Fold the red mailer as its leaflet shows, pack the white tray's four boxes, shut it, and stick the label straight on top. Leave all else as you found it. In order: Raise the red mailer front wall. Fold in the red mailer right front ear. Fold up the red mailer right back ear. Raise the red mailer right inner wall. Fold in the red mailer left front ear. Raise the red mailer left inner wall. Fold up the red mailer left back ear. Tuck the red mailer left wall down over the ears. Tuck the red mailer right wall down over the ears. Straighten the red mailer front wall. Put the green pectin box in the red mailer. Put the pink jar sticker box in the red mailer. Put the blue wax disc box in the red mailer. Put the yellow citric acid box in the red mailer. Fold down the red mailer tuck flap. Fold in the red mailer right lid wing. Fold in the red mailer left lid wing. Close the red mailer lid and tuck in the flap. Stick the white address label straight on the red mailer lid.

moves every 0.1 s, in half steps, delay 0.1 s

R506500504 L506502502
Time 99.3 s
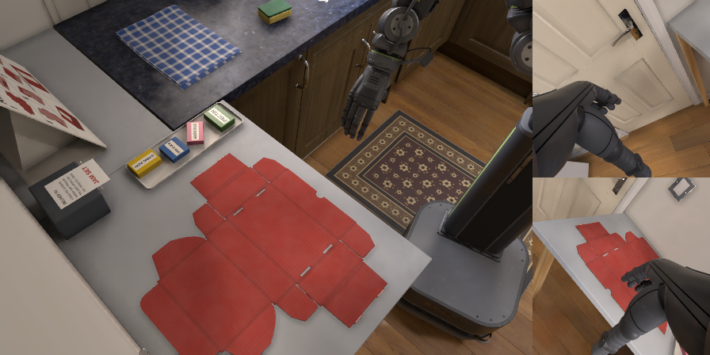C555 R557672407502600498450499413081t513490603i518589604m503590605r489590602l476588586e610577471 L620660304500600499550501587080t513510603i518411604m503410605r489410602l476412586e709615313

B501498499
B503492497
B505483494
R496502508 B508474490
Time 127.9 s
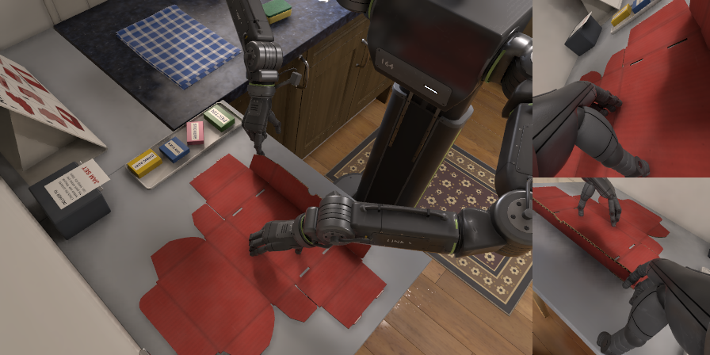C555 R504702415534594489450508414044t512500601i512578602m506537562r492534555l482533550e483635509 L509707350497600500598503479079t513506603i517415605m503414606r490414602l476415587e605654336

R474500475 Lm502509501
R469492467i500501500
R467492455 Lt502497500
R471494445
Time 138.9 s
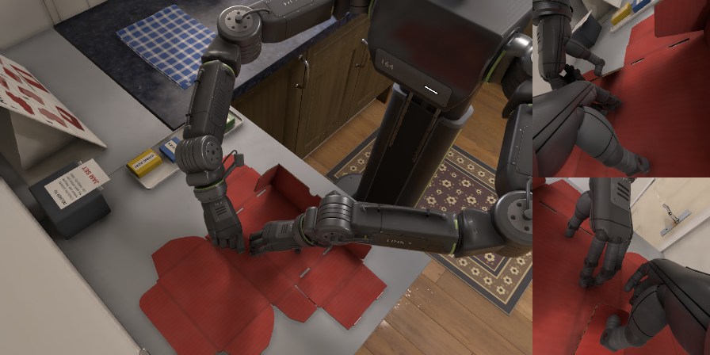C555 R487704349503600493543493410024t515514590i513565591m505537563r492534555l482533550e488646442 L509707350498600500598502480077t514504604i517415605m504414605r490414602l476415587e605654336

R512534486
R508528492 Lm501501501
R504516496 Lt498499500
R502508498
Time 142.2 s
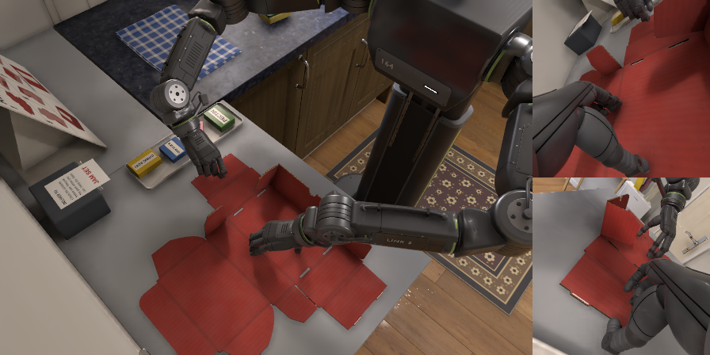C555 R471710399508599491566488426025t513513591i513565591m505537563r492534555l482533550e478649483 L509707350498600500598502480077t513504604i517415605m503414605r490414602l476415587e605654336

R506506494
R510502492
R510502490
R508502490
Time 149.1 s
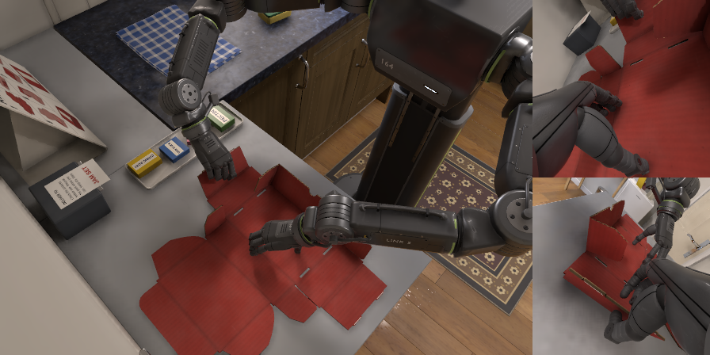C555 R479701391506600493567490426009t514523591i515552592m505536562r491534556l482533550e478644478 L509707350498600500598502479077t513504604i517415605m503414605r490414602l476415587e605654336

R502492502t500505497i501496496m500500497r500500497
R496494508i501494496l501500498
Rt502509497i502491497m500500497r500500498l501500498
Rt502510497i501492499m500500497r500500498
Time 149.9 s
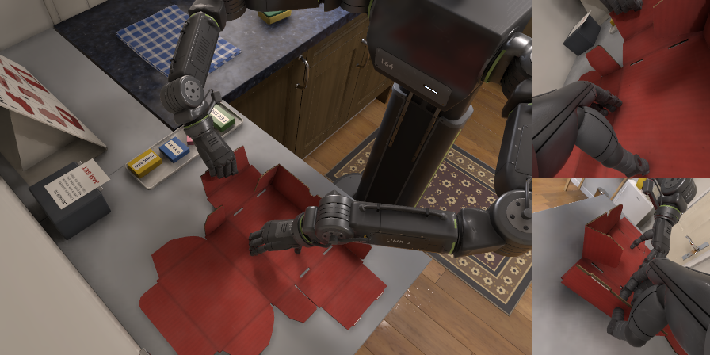C555 R479699391506600493567491426000t514527590i517540587m505536555r491535552l482533546e477643479 L509707350498600500598502479077t513505604i517415605m503414605r490414602l476415587e605654336

Rt502510495m500501498r500500498
Rr500500498l500501498
Rt502510495i500499499r500500498
Rm500501499r500500498 Lm501501502
Rr500501498l500501500
hold
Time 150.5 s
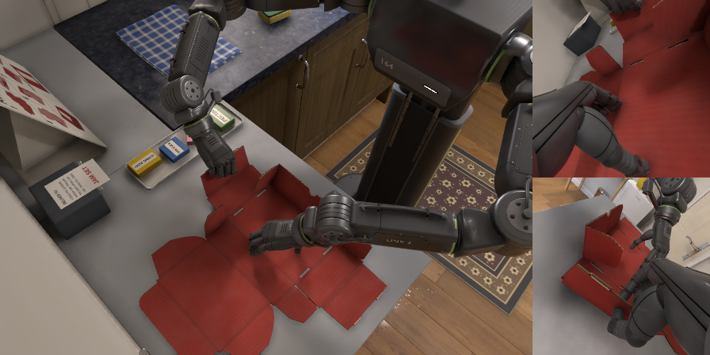C555 R479699391506600493567491427000t514527590i517540587m505538553r491537550l482534543e477643479 L509707350498600500598502479077t513505604i517415605m503415605r490414602l476415587e605654336

Rl500501500
R502500498r500499499
hold
Rt502513495i501494498r500499499 Lt502499500m500500502
R504498496502500500500r500499499
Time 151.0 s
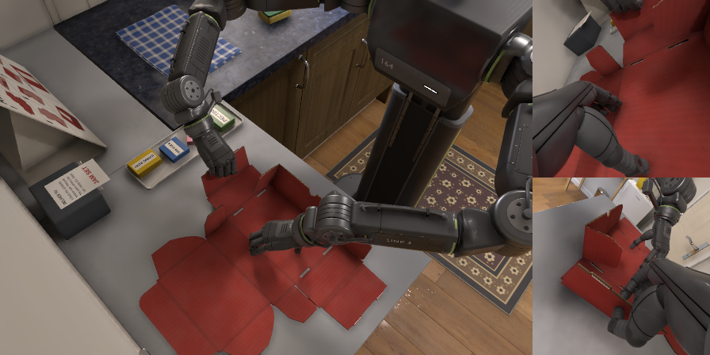C555 R479699391506600493567491426000t514528590i517540588m505539553r491537549l482535543e477643479 L509707350498600500598502479077t513505604i517415605m503414605r490414602l476415587e605654336

R508484492506500504500
R516466484510500508500i501493496r500499499
R531450471514500514500i501492495 Lt502499501
R543440457518500516500
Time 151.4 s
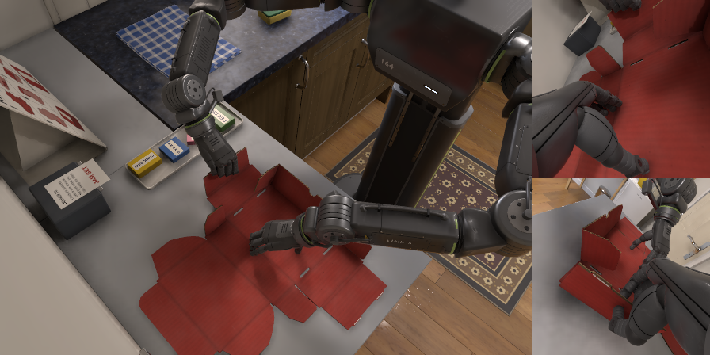C555 R481696390503600496567495426000t514529591i517541590m505539552r491536548l482535543e477639477 L509707350498600500598502479077t513504603i517415605m503414606r490414602l476415587e606654336

R553444447520500518500
R559452441518500516500e511450426 Lt502499500m500500501
R555470445514500512500e515458430
R545484455508500508500t502510495i501494495e513472444 Le492506504
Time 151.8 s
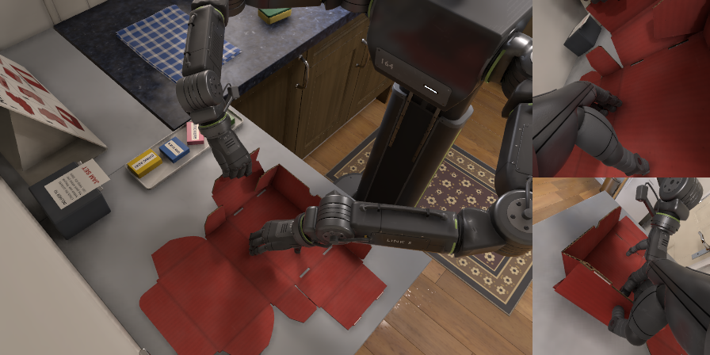C555 R489687382493599507567510427000t514528591i517540590m505539552r491536547l482535543e479631465 L509707350498600500598502479077t513504604i517415605m503414606r490414602l476415587e605654336

R520494480t500503498i500498498
R494496506502502500500t500499500i500501500
R471500527
R463494537t500498500i500502501 Lm500501501
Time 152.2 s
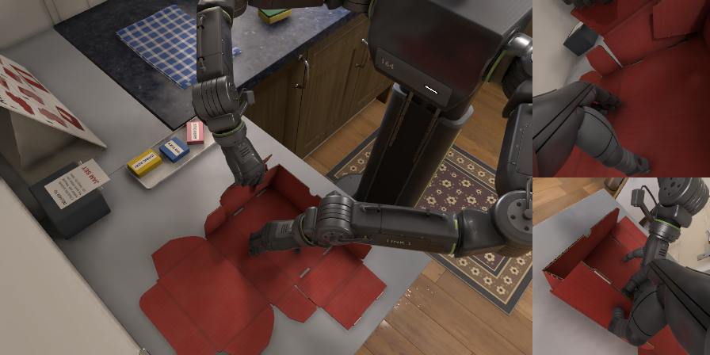C555 R492685379490599510566514427000t514527591i517541591m505538552r491536547l482535543e479630464 L509707350498600500598502479077t514504604i517415605m504414605r490414602l476415587e605654336

R475476530494506496500t500498500i500502501 Lt502499500
R496456514488512492500t500495500i500507501m500500501r500500501l500500501 L504518502
R520450496486522488500t500490499i499514500m500499505r500499504l500500502 L504500502
R540460483486530488500t500487500i498518500r500499503l500499503e500482520 L506478500
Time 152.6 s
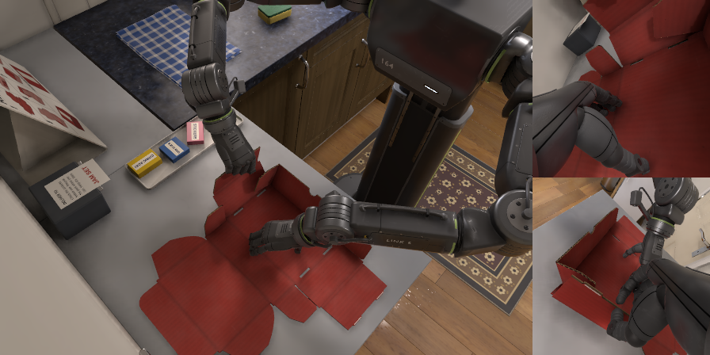C555 R488682383493599507565510424005t514524591i517544591m505538553r491536548l482535543e478630469 L509707350498600500598502479077t514504604i517415605m504414605r490414602l476415587e605654336

R557482471488536492500t498488500i497517500m500500505r500498504l501498504e502478504 L516454496
R565498467492536494500t499495500m500500505r500499503l500499502 L526436495t498503501m500501500
R563506471494532496500t500500499m500499504r500499503l500500501 L536436495m500500499
R548508477496524498500t501502499m500499503l500500501 L536450493
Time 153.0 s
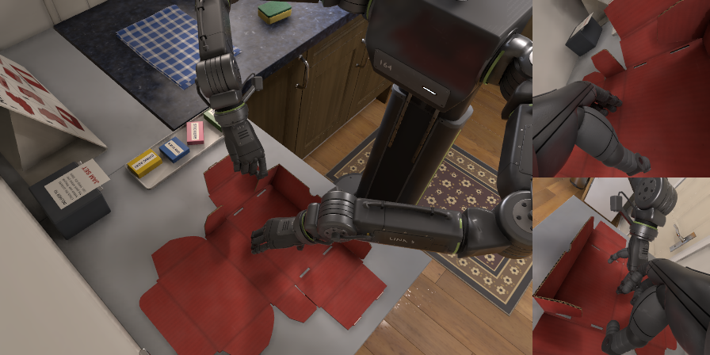C555 R496678379499600501549502413028t512510591i514565592m505537559r492534553l482533547e478626471 L511702349500600500598500479077t515504604i517415605m504415606r490414602l476415587e607651334

R528506487r500500502 L526472495t499501500
Rt500501500l500500501
Rl500500501
L502498502
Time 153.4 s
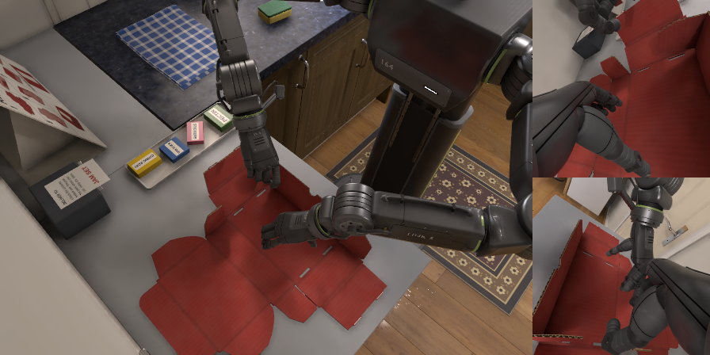C555 R502679375500600500540500408026t513513590i514566591m505536562r492534555l481533548e479625469 L515696348500600500598500479080t513507604i517415605m504415605r490414602l476415587e612648333

Rl501500501
hold
hold
hold
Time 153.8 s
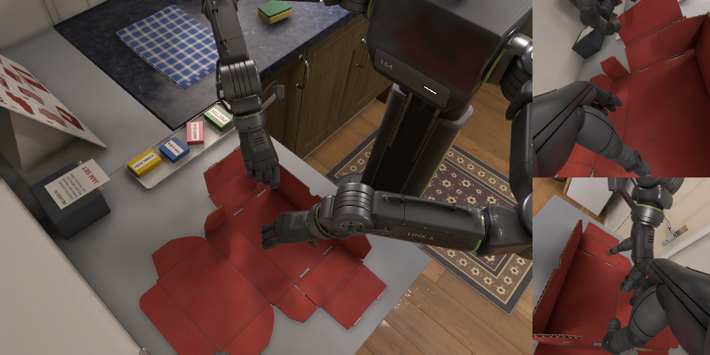C555 R502679376500600500540500408026t513513591i514566591m505536562r492534555l482533549e479625469 L515695348500600501598500479080t513507604i517415605m504415605r490414602l476415587e612648333

R504498502l500499501
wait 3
R502500502
hold
hold
Rt500500501i500501502m500500501
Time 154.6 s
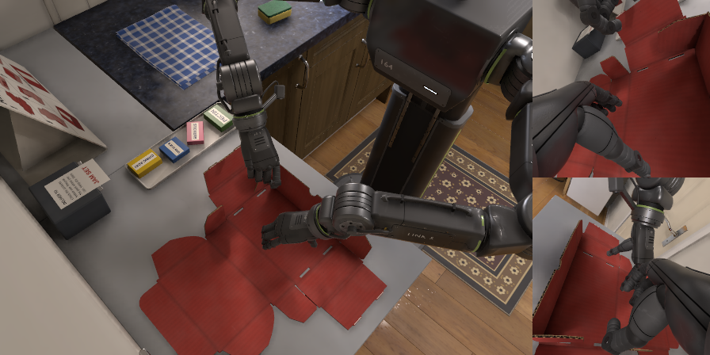C555 R502679376500600500540500408026t513513591i514566592m505536562r492534555l482532550e479625469 L515695348500600501598500479080t513507604i517415605m504415605r490414602l476415587e612648333

Rt501497506i500506508m499501510
Rt502489512i502514512m498511528
Rt501481511i503516510m499537539
Rt501481506i506515504m501548530
Rt499488501m502540512
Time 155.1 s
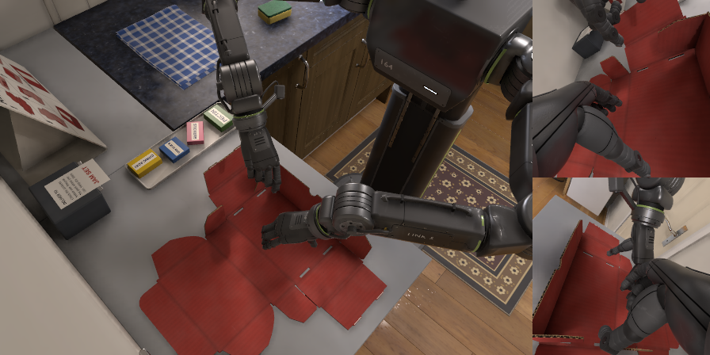C555 R502679376500600500540500408050t515502602i515581604m504548593r492534555l482532550e479625469 L515695348500600501598500479080t513507604i517415605m504415605r490414602l476415587e612648333

Rt498495499m501521501
hold
Rt499499500m500503500
hold
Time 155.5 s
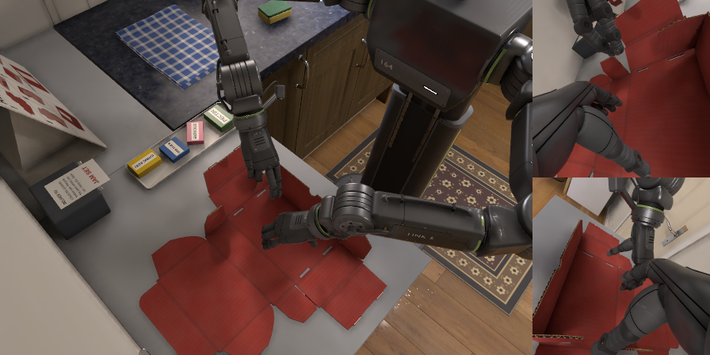C555 R502679376500600500540500408081t513490603i520589604m505589605r492534555l482532550e479625469 L515695348500600501598500479080t513507604i517415605m504415605r490414602l476415587e612648333

Li500499500m500504500
Lt500501499i498498499m500520496r500515500l500505502
Lt500502499i497497499m501541480r500538490l503527504
Lt500503499i496497498m501539465r501547469l506548489
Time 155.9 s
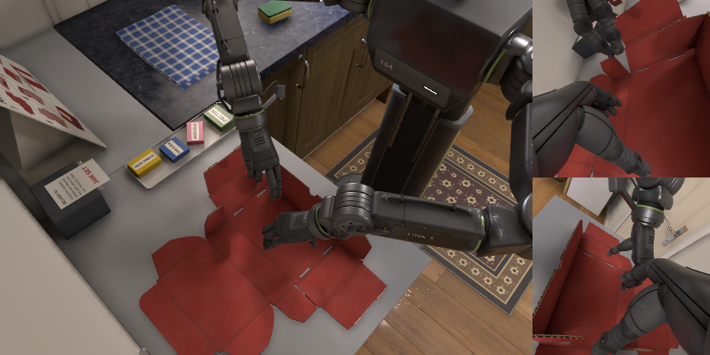C555 R502679376500600500540500408081t513489603i520589604m505590605r492534555l482532550e479625469 L515695348500600501598500479068t513508604i516414605m505439599r489433601l477425592e612648333

Li498497499m500524465r502533457l505543466
Lt500502500i498497499m500509478r501514469l501523462
Ll500503476
Lm501501497r501500498l501499493
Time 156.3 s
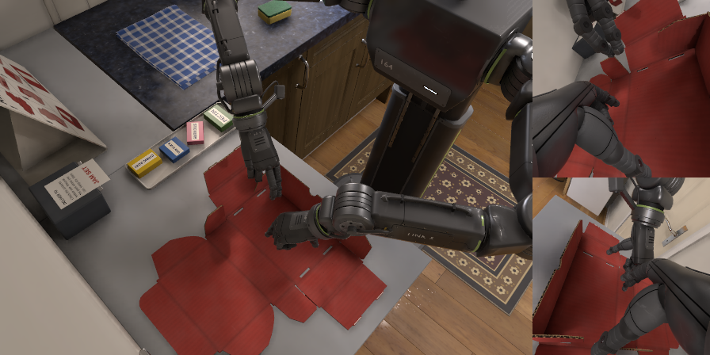C555 R502679376500600500540500408081t513489603i520589604m505590605r492534555l482532550e479625469 L515695348500600501598500479061t513511603i513411604m504463564r491467560l481468554e612648333

Rt500502501i500498501m500497500 Lt500493502i500502501r501499496l501499496
Rt500505502 L512492500502498500500t500491499i500508501r500499496
R502500502500502500500t500519504i500491503m500490501r500500498l500501498 L526482501506496498500i500510498
R504510498t500502500i500498500m500499500r500500501l500501500 L552468501512490498500t500495496
